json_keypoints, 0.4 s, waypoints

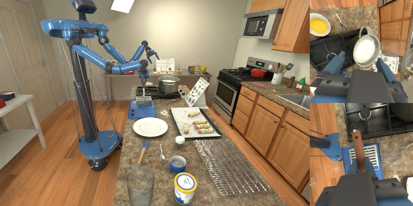R 632 32 1142, -17 35 -92, 90 43 0, 23. L 606 438 1292, 49 21 -85, 87 -3 50, 94. Base. Camera 1213 -1338 1601, -29 86 -42, 94 33 2
{"right": {"points": [652.2, -9.5, 1252.1, 612.1, 23.1, 1141.6, 650.9, 41.9, 1141.5]}, "left": {"points": [547.3, 413.5, 1393.4, 655.9, 436.7, 1320.4, 557.1, 440.1, 1263.6]}, "base": [0.0, 0.0, 0.000]}

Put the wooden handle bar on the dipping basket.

{"right": {"points": [651.6, -8.7, 1247.0, 622.4, 28.2, 1136.2, 640.8, 37.1, 1136.2]}, "left": {"points": [547.6, 413.9, 1393.2, 656.1, 437.1, 1320.2, 557.3, 440.4, 1263.4]}, "base": [0.1, -0.1, 0.000]}
